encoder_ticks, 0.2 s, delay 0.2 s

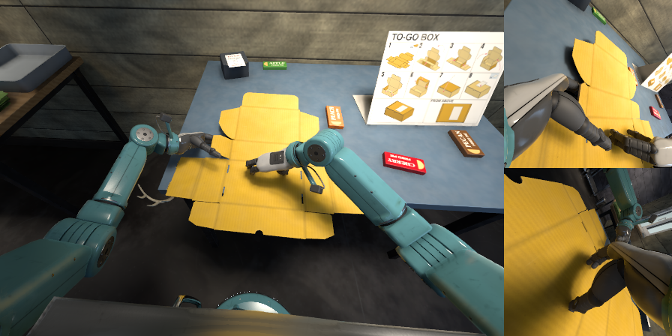R joints 42 18 -45 95 52 -65 -51, 507 -19 817, 35 3 -94, 0 100 4, 82, tips 13 -3 124, 20 93 125, 4 95 125. L joints 36 19 -11 70 78 -68 37, 567 130 848, -19 -96 -22, -86 6 51, 96, tips 15 12 123, 20 -110 123, 4 -106 125. Torso joints 279. Base. Head 4 54. Camera 150 5 1325, 59 4 -81, 7 -100 0
2529,2258,1535,3131,2634,1309,1467,82,13,-3,124,20,93,125,4,95,125,2454,2264,1919,2845,2940,1272,2466,96,15,12,123,20,-110,123,4,-106,125,279,0,0,2048,2094,2662

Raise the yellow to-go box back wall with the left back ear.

2520,2270,1541,3138,2637,1311,1470,78,18,2,125,22,95,126,4,95,125,2455,2264,1919,2847,2941,1272,2466,96,15,12,123,23,-100,126,3,-107,125,278,0,0,2048,2095,2662
